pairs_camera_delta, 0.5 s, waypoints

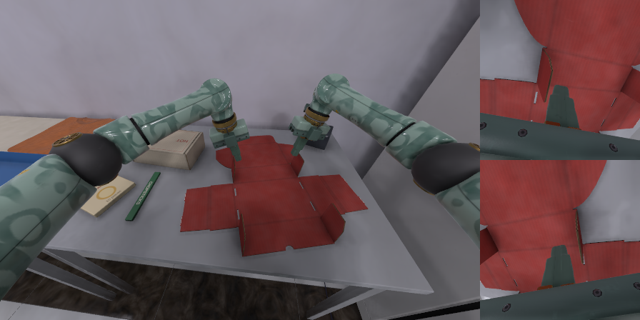R 196 -29 567, -25 76 60, 96 11 26, 0. L -8 -11 546, 25 72 65, 96 -28 -6, 0. Base. Head 0 40. Camera 443, 0 -76 -65

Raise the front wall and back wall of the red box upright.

R: position x=+10 y=+23 z=-34 rotation rx=+2.0 ry=+1.3 rz=-1.6 grip=+15 | L: position x=-21 y=-15 z=-5 rotation rx=+1.4 ry=-6.8 rz=+8.1 grip=+46 | base forward=+0 left=+0 turn_left=+0.0
